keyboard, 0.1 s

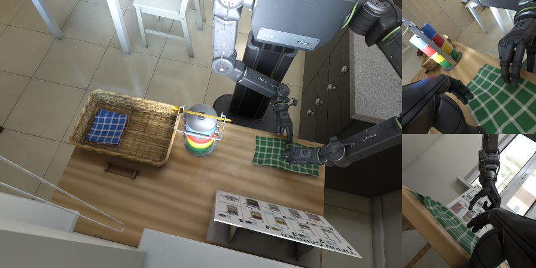R 412 1061 481, 4 74 -67, 4 -67 -74, 73, tips 12 -4 104, 20 82 105, 6 82 105, -8 33 55, -18 33 50. L 404 997 361, -2 100 1, 94 3 -35, 45, tips 13 -10 104, 20 -68 105, 5 -68 105, -8 -34 55, -18 -32 50. Base. Camera 1069, 4 91 42, 100 -4 0

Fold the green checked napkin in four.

R> d1 f3 w1
